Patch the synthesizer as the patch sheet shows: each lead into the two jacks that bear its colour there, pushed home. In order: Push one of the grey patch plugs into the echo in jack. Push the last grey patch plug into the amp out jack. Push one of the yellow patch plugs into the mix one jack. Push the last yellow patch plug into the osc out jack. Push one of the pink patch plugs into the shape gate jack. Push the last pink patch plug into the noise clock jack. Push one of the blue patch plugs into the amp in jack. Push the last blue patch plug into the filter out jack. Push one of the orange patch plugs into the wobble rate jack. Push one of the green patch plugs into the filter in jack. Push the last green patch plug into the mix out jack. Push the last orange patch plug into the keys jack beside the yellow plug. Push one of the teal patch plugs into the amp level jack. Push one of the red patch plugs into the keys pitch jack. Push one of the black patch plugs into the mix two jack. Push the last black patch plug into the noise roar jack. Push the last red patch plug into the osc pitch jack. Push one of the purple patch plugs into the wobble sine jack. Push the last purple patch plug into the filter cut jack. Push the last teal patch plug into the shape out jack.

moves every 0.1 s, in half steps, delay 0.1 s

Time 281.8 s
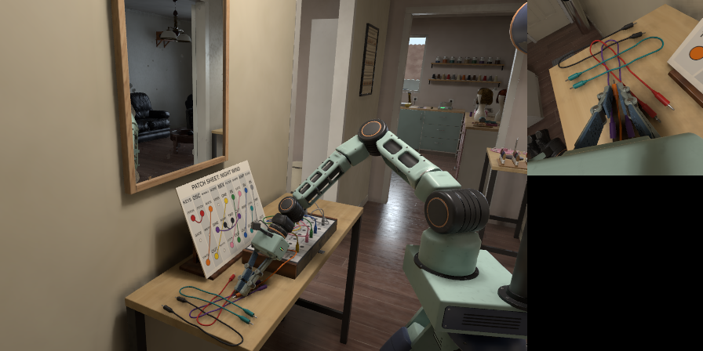C516 R489656491449570450430500572016e589549541

R500504500503500499492
R500502500501500498493
R499502502500500500494
R499504502502500501494
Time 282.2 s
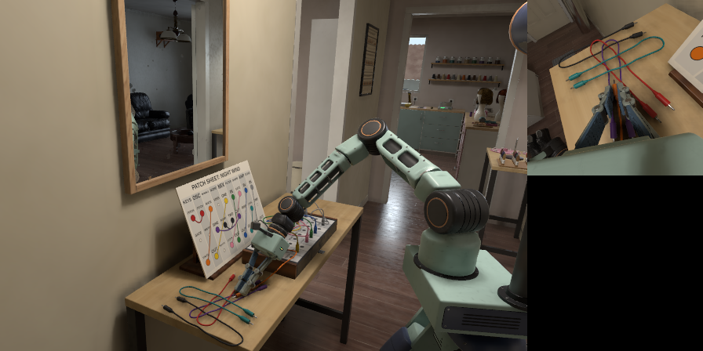C516 R489656491449570450430501571011e589549540

R500502500502500501494
hold
hold
hold
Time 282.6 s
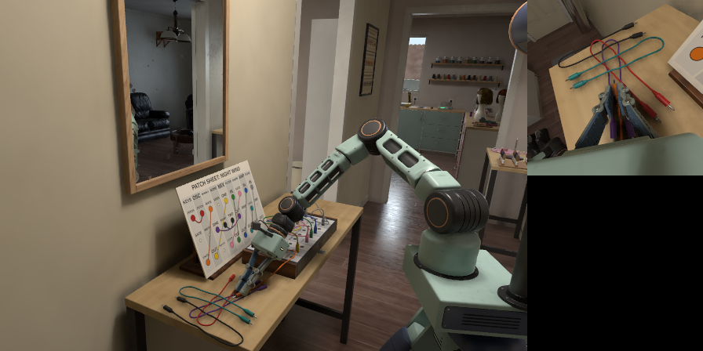C516 R489656491449570450430500571011e589549540

hold
R499486502
R500466504501498498500
R500438511504490495500e502444477
R499418519509484493500e497428464
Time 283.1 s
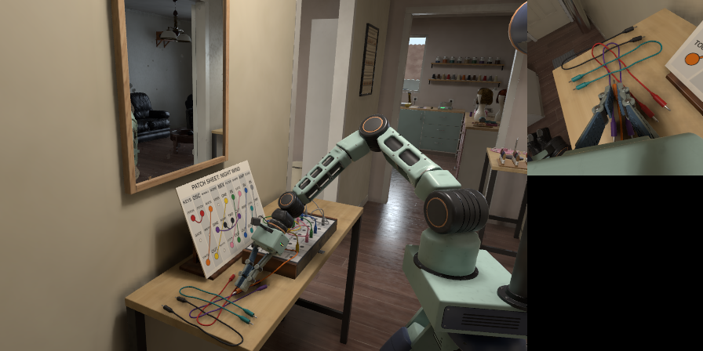C516 R489649492452572450428500569011e590542538

R499412525512476490500e489426455
R502418529515470489500e481438454
R504432529518468487500e477454459
R507446526518470487500
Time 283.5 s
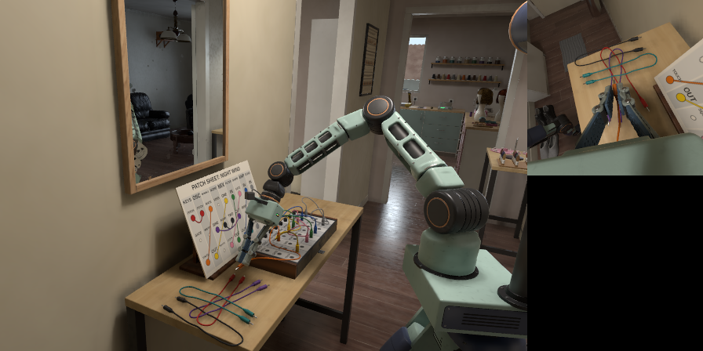C516 R490631498468581450415499553011e587528529

R508454524519468490500
R510458523519468490500
R513466522521468491500
R515470523520468493500
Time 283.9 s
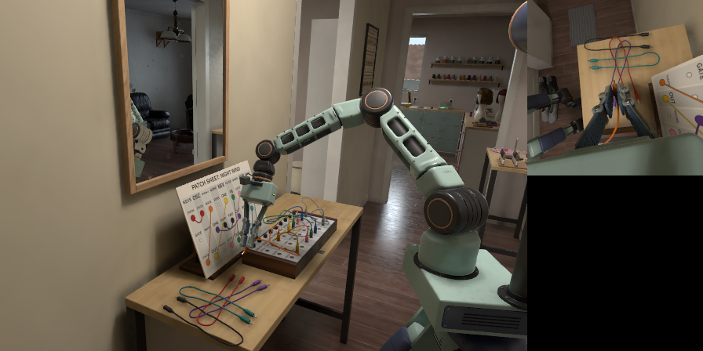C516 R492622503485589457405499532011e582523522

R515474523521468495500
R517476522521470495500
R519480518521470495500
R521484519520468497500e499486485
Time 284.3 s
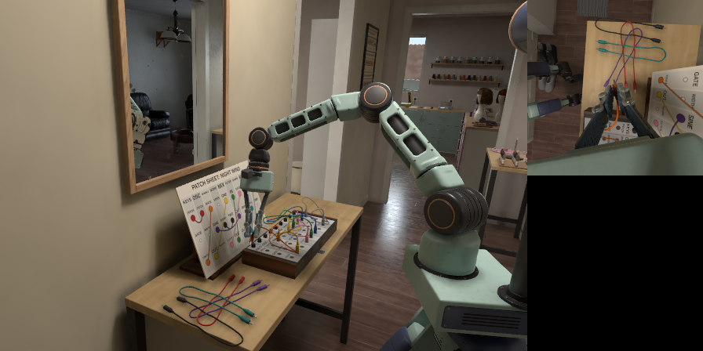C516 R496617508497595470400499509011e580519517

R523488519522468500500
R523490519521468502500
R523492517521468502500
R523494517523468502500
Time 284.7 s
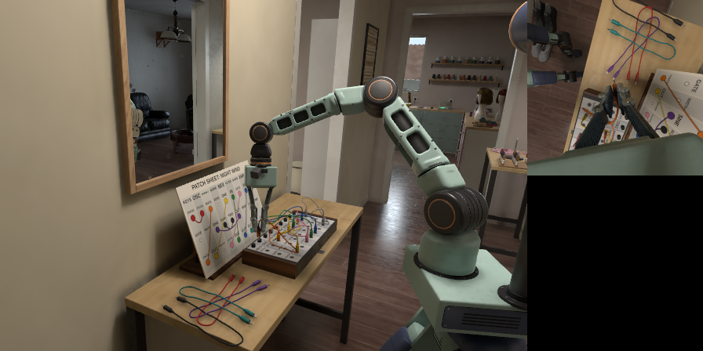C516 R501614512501599485401499484011e582515513

R526498516522468504500
R527498514519470505500
R527500514519470507500e532472482
R527502514521470508500e535472481
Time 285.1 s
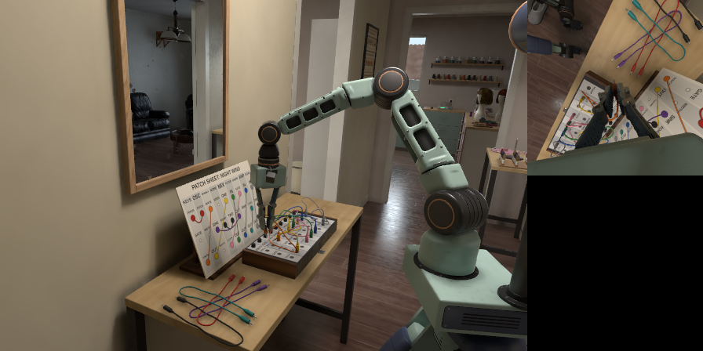C516 R506614516499600501408499461011e587508508

R527504513520470510500
R526506510517468511500
R526506510517468511500
R527506513517470511500
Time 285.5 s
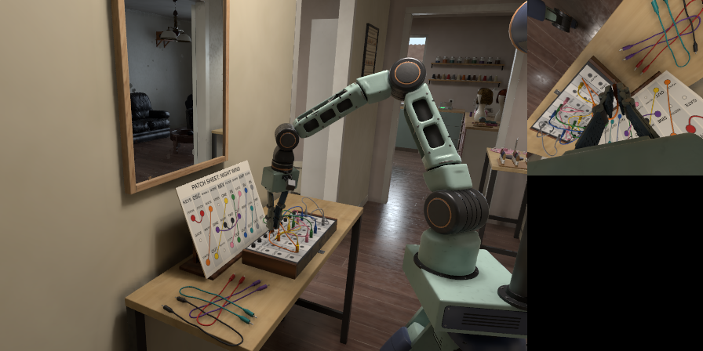C516 R512616518489598513420499440011e596502503

R528508511517468513500
R526510510514468514500
R526510510513470516500
R526510510513470516500
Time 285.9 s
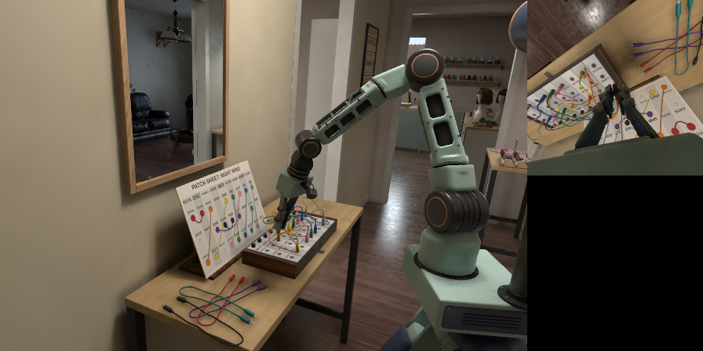C516 R518618521474594520436499423011e604497496

R526512510513470516500
R526514510513468518500
R527512508510468519500
R527514508508468518500
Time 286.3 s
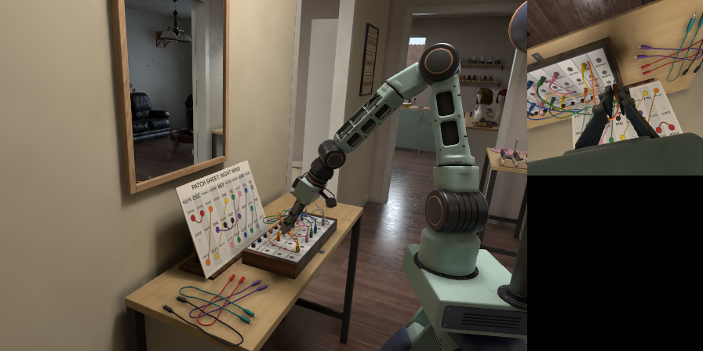C516 R524620523457588520457499410011e611494491

R525514507508470518500
R523516507507470520500e514504514
R524516505505468519500e515510527
R523518507505470519500e520518544
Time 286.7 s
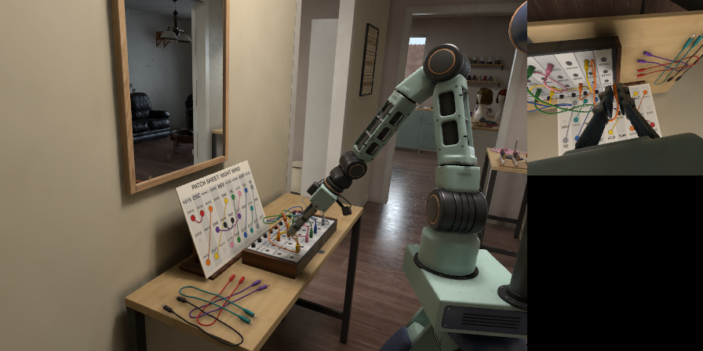C516 R529624524440579512479499402011e615495494

R521526508504476517500
R515534506504482512500
R507544503502488507500
R504548501
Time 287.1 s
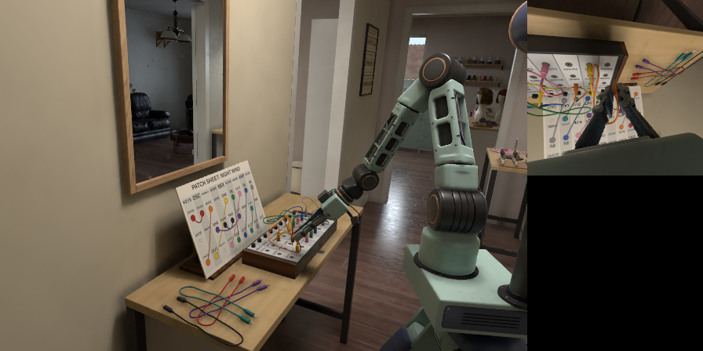C516 R532631525431573504494500400011e617501507

R500540500
R500526500
R502514501
hold
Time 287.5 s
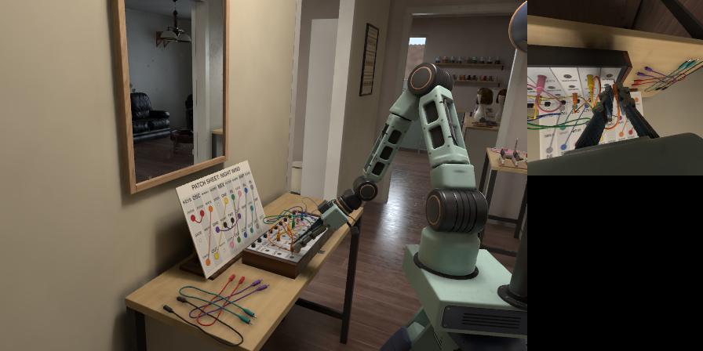C516 R532637525431573504494500400011e614505513

hold
R499500497502500501500
hold
R500500500500500500500
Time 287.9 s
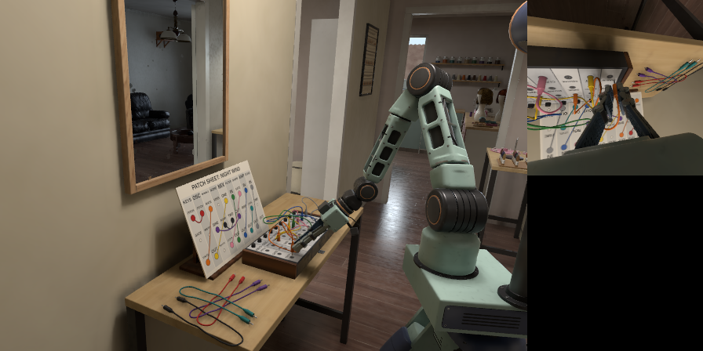C516 R532637525431572505494501400011e613505513

hold
hold
hold
R500500506
R499504513502500501500
